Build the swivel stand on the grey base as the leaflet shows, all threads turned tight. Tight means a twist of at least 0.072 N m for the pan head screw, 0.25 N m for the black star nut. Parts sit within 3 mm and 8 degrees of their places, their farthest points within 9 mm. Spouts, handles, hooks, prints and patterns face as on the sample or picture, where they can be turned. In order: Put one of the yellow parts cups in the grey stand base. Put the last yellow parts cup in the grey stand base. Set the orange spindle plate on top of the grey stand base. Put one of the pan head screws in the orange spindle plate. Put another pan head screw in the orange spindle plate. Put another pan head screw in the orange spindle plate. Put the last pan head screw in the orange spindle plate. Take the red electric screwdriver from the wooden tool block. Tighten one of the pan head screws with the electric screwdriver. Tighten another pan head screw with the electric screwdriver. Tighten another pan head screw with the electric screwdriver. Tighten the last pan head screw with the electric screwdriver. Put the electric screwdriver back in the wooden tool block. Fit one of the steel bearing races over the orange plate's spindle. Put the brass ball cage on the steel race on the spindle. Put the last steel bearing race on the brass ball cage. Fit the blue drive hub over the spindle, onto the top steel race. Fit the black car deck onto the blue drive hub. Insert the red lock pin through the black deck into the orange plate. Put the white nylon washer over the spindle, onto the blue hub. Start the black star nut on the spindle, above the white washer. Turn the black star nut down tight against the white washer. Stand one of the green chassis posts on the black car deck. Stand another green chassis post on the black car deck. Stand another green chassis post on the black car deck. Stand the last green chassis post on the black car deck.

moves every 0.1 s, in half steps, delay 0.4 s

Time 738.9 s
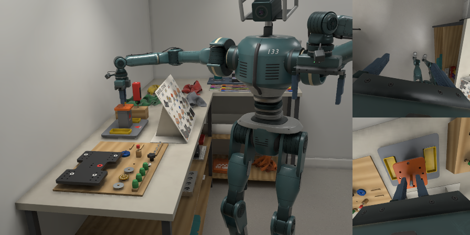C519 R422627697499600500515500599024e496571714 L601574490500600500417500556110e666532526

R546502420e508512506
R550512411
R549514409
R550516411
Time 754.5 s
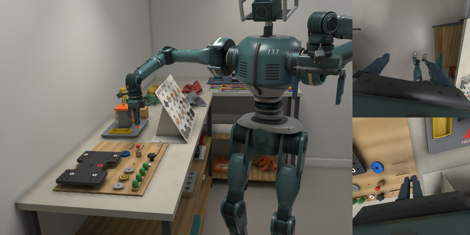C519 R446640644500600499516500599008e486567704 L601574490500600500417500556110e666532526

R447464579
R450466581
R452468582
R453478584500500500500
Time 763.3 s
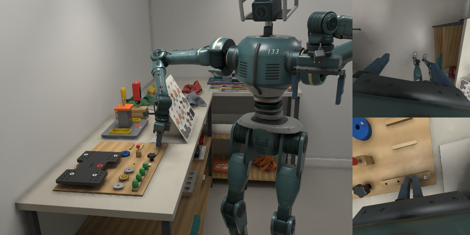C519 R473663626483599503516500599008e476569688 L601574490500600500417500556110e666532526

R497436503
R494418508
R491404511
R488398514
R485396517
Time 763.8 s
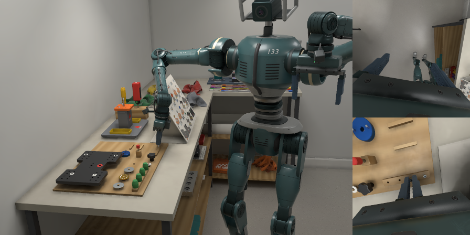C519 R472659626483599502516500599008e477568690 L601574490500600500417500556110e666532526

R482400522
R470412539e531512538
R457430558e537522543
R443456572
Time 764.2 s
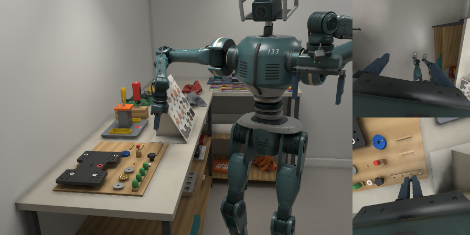C519 R471639628483599502516501599008e483566699 L601574490500600500417500556110e666532526

R438480582
R437496587
R438502589
R440506588
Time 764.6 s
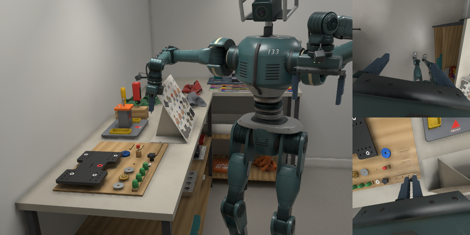C519 R466621634483598502515501599008e489569708 L601574490500600501417500556110e666532526

R442508590e533516523
R445508593
R450510593
R452512595
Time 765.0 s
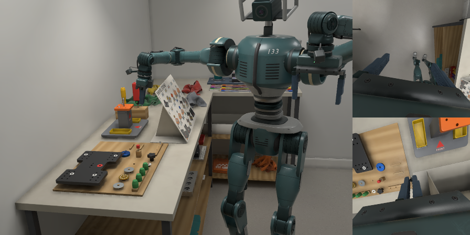C519 R451617655483599502516500599008e499572717 L601574490500600500417500556110e666532525

R455512596e516506510
R458510599e513510507
R463512596
R472516576500500500500
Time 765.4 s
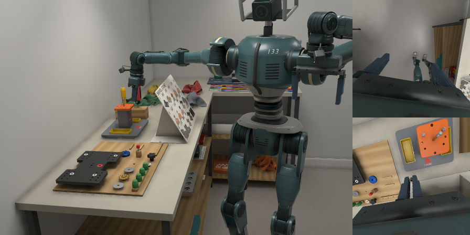C519 R439619675483598502516500599008e505574722 L601574490500600500417500556110e666532525

R481522552
R489524526
R497522509
R500512500
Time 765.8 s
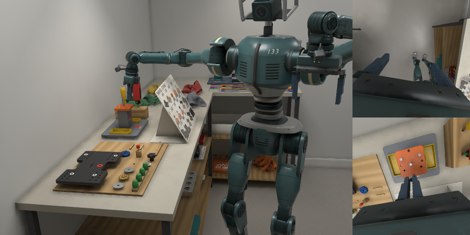C519 R430622696483598503516500599008e509575723 L601574490500600500417500556110e666532526

R500504500
hold
hold
hold
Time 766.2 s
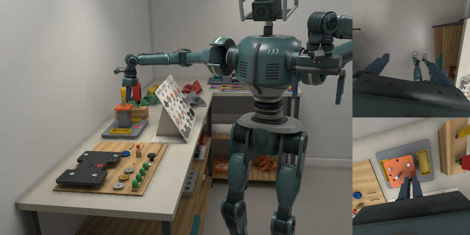C519 R428627704483598503516500599008e509575723 L601574490500600500417500556110e666532525

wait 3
R501506497496500499500
R501512496490498501500
R501514497
R500512500
R500508500
hold
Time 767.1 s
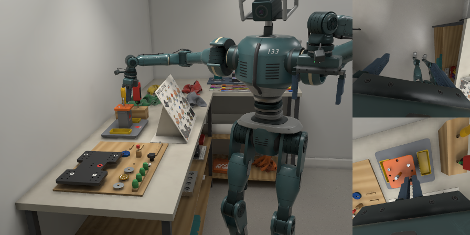C519 R428628703483599502516501599008e509576724 L601574490500600500417500556110e666532525

hold
R500498500
R500492500
R500488500
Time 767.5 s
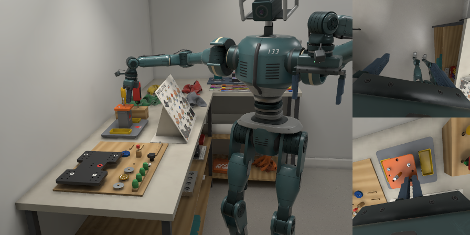C519 R428629703482598498515505599008e510577724 L601574490500600500417500556110e666532525

R500488500
hold
hold
R500500500
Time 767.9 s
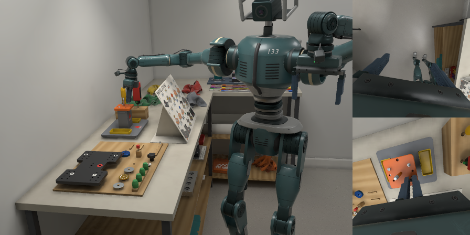C519 R428628703482598498515505599008e510576724 L601574490500600500417500556110e666532525

hold
hold
hold
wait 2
R500506500502500499500
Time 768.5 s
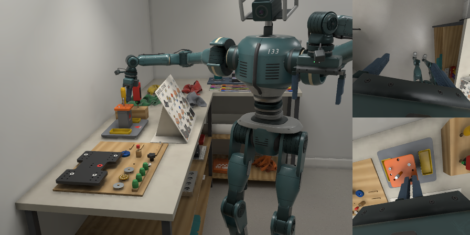C519 R428627703482598498515504599008e510576724 L601574490500600500417500556110e666532525

R499512503
R498514501502500499500
R500512500
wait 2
R500500500
hold
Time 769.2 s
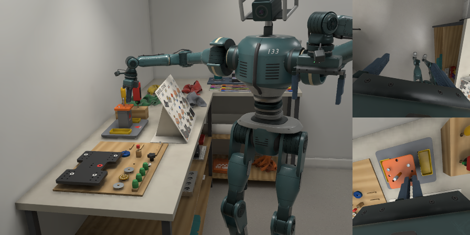C519 R428629703483598499515503599008e509576724 L601574490500600500417500556110e666532525

R500502500
R500508500
R500514500e502510499
R500512500
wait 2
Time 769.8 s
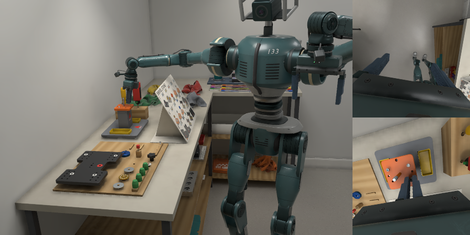C519 R428630703483598500515503599008e509576724 L601574490500600500417500556110e666532525

hold
R500498500500500500510
R500498500500502500507
hold
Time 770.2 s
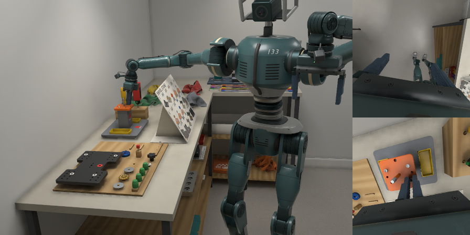C519 R428633703483598500515503599008e509577724 L601574490500600500417500556110e666532526

hold
hold
hold
R500494500
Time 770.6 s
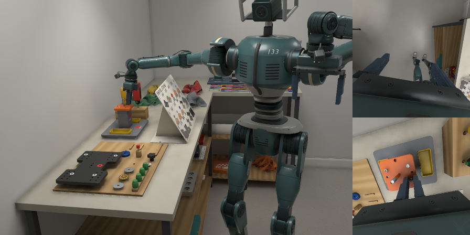C519 R428632703483598500515503599013e509577724 L601574490500600500417500556110e666532526

R500484500
R500460500
R501438496500500500511
R503434476501502502500
R504444453501504502500
R504468427503508501500
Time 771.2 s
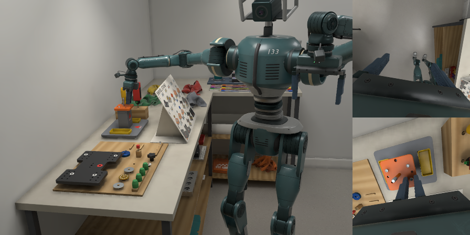C519 R428631703483598500516503599015e509577724 L601574490500600500417500556110e666532526

R507490408503512501500e471496482
R515500401503512501500e471500480
R523500400501512504500
R531500404501512504500
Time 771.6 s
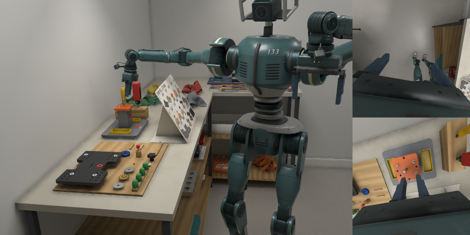C519 R428618698482598500517503598026e508574723 L601574490500600500417500556110e666532526

R540502408501512502500
R548502413501512502500
R556500417501510502500
R563500421501510502500e476496478
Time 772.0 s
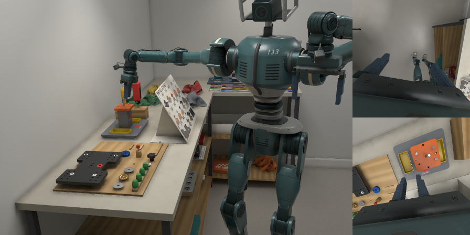C519 R431616678480598504526502597026e502573719 L601574490500600500417500556110e666533526

R569502428503512501500e473496475
R574500435501512502500e476492476
R582502441501512502500e475490474
R586504448501512502500e475488472
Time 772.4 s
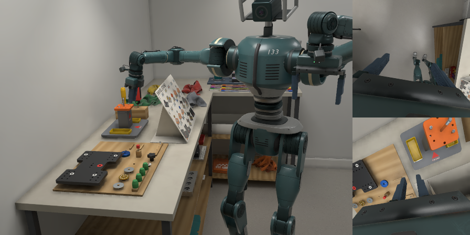C519 R441617658479597507534501594026e496570715 L601574490500600500417500556110e666533526

R582512455501512502500e475490466
R563540467501510502500
R540572481
R522594491
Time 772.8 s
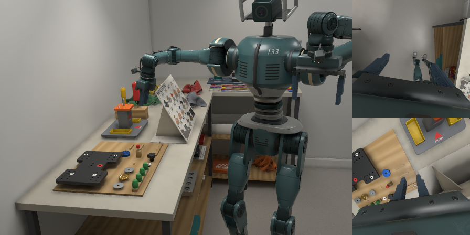C519 R458617643478597510542501591026e491569710 L601574490500600500417500556110e666532526

R511600494499502498500
R507600496
R506598498
R504586499
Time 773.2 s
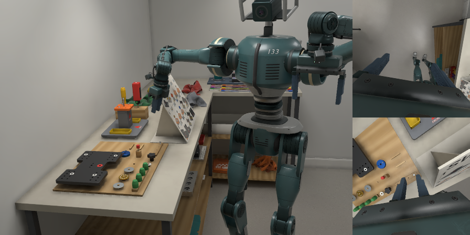C519 R471626636477596512548500588026e486567704 L601574490500600500417500556110e666532526

R502568499
R502546499
R502528499
hold
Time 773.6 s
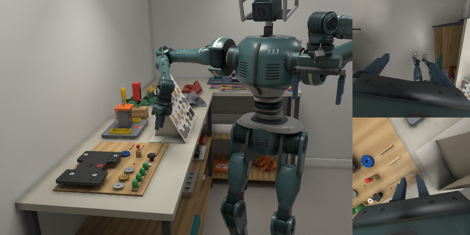C519 R474647635478597513549500587026e482567698 L601574490500600500417500556110e666532526

R500502500
hold
hold
hold
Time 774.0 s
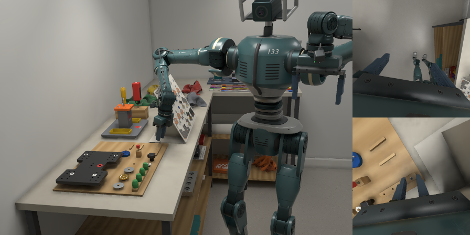C519 R474658635478597512548500587026e479568693 L601574490500600500417500556110e666532526

R500512500500500500490
R500522500
R500522500
R500514500
hold
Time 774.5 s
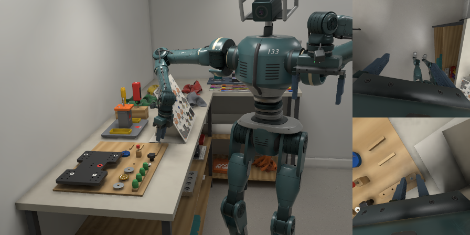C519 R474659635478597512548500587026e479568693 L601574490500600500417500556110e666532526

R500502500
R500500500500500500484
hold
hold
